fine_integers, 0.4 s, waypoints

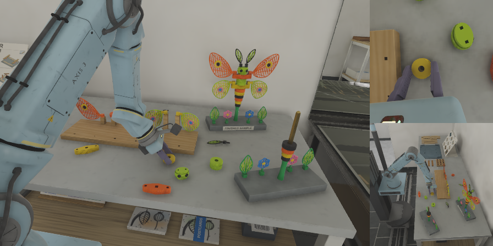R 480 -181 20, 10 -56 -82, -99 -17 0, 39. Base. Camera -126 -317 464, 88 13 -45, 16 -99 4
48038,-18068,2013,20472,-17250,6408,3881,0,0,0

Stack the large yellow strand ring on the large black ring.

47861,-19673,10405,20246,-17459,6334,3721,5,-12,0
